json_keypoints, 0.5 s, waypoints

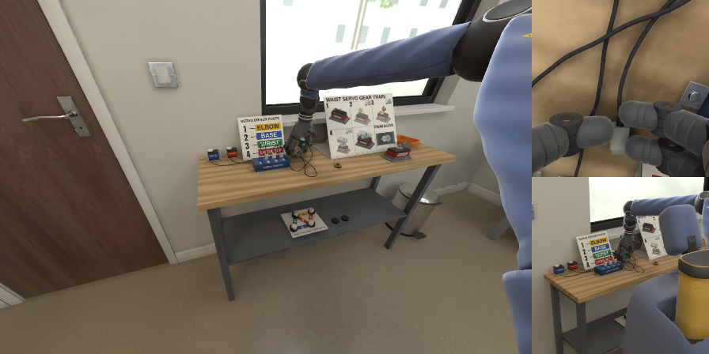R 940 -188 17, 10 9 -99, -48 88 3, 6, tips 0 -17 159, 15 8 161, -15 15 160. Base. Head -2 32. Camera 146 -7 397, 84 -3 -54, -4 -100 0
{"arm": {"points": [927.2, -198.3, 136.4, 945.8, -198.9, 17.1, 933.4, -176.5, 17.8], "thumb": [0.0, -16.6, 158.6], "index": [15.2, 8.0, 160.9], "middle": [-15.2, 15.0, 160.2]}, "base": [0.0, 0.0, 0.000], "head": [-0.036, 0.560]}

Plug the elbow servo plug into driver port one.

{"arm": {"points": [927.0, -198.2, 155.8, 944.2, -196.4, 36.7, 934.6, -178.9, 37.2], "thumb": [0.0, -9.5, 155.5], "index": [15.2, 2.0, 157.9], "middle": [-15.2, 10.0, 158.4]}, "head": [-0.037, 0.561]}
